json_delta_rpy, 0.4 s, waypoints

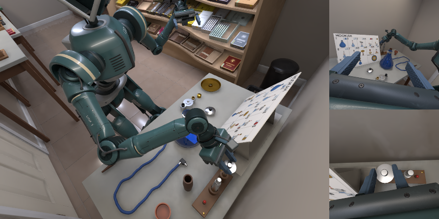R 655 -291 181, 61 -14 -78, -22 -97 0, 38. L 335 324 354, 45 -89 -7, -89 -45 -1, 110. Base. Camera 575 -519 722, -31 55 -77, 93 36 -11

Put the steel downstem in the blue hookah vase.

{"right": {"position": {"x": 0.1, "y": 0.1, "z": 0.0}, "rotation": {"roll": -0.1, "pitch": 0.2, "yaw": 0.0}, "grip": 0.00}, "left": {"position": {"x": 0.1, "y": 0.0, "z": 0.0}}, "base": {"forward": 0.1, "left": -0.1, "turn_left": 0.0}}
